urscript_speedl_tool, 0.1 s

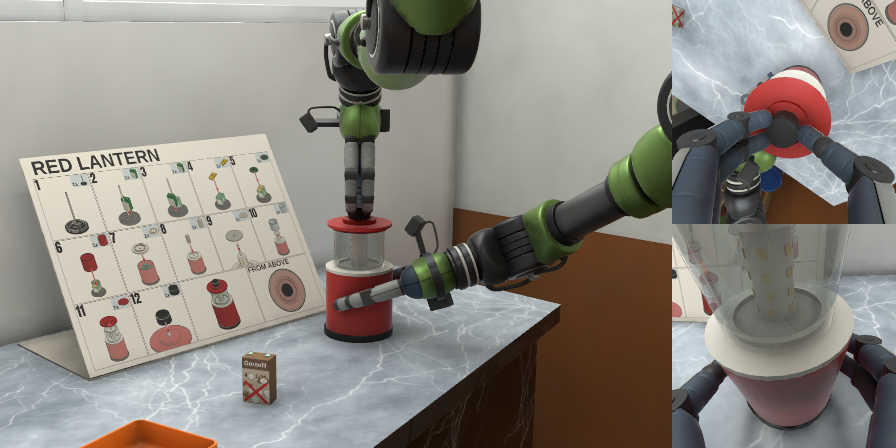R 42 378 1297, -77 38 51, 56 1 83, 88, tips 0 -52 145, 12 53 147, -12 53 147. L 34 246 1305, 0 99 -17, 2 17 99, 22, tips 0 20 144, 12 -19 146, -12 -19 146. Base. Camera 1095, 0 21 98, 100 0 0

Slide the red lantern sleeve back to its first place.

speedl(in_tool([0.000, 0.000, 0.000, 0.00, 0.00, 0.00]), a=5) # right
rq_move(108) # right
set_thumb([0.000, 0.000, 0.000]) # right
set_index([0.000, 0.000, 0.000]) # right
set_middle([0.000, 0.000, 0.000]) # right
speedl(in_tool([-0.008, -0.004, 0.012, 0.01, 0.29, 1.72]), a=5) # left
rq_move(240) # left
set_thumb([0.000, 0.000, 0.000]) # left
set_index([0.000, 0.011, -0.001]) # left
set_middle([0.000, 0.000, 0.000]) # left
set_base([0.000, 0.000, 0.00])
